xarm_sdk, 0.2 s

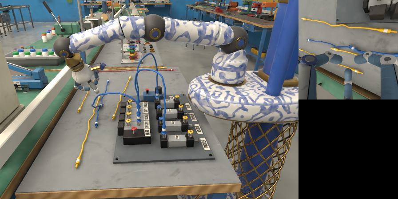R 651 -36 918, -23 -48 -85, 38 76 -53, 30, tips 0 -23 132, 20 12 132, -20 11 132. Base. Camera 437 870 1309, -4 -89 -45, -100 4 -1
arm.set_servo_cartesian([650.5, -36.2, 917.7, -148.0, 0.6, 153.6])
arm.set_gripper_position(178)
arm.move_thumb(0.0, -22.6, 132.2)
arm.move_index(19.7, 11.7, 132.2)
arm.move_middle(-20.0, 11.4, 132.3)
base.move(0.0, 0.0, 0.0)

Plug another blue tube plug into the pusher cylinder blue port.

arm.set_servo_cartesian([649.7, -35.1, 890.5, -147.6, -0.3, 155.1])
arm.set_gripper_position(180)
arm.move_thumb(0.0, -22.7, 131.7)
arm.move_index(19.6, 11.7, 132.3)
arm.move_middle(-19.9, 11.4, 132.4)
base.move(-0.1, -0.1, 0.0)
